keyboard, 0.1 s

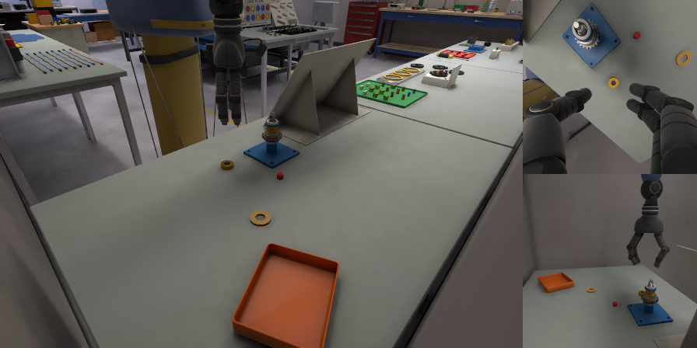R -73 264 689, 0 100 0, 1 0 -100, 62, tips 0 -43 176, 15 42 178, -15 41 178. Base. Camera 425, 0 55 83, 100 0 0

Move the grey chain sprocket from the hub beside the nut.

> d18 r7 w10
